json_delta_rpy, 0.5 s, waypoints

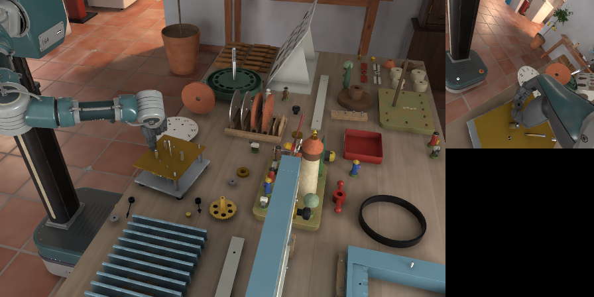R 509 -176 905, 0 1 -100, -44 90 1, 18, tips 15 30 124, 23 62 125, 6 64 125, -10 40 58, -21 41 52. Base. Camera 968 -1024 1622, -21 76 -62, 97 25 -2

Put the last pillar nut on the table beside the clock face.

{"arm": {"position": {"x": -0.5, "y": 0.1, "z": 3.0}, "rotation": {"roll": 0.1, "pitch": 0.2, "yaw": -0.4}, "grip": 0.05, "thumb": {"thumb_x": 0.2, "thumb_y": 6.7, "thumb_z": -1.7}, "index": {"index_x": -0.7, "index_y": -3.9, "index_z": -1.1}, "middle": {"middle_x": -0.8, "middle_y": -3.9, "middle_z": -1.1}, "ring": {"ring_x": -0.9, "ring_y": 2.4, "ring_z": -1.8}, "little": {"little_x": 0.2, "little_y": 0.4, "little_z": -1.1}}}
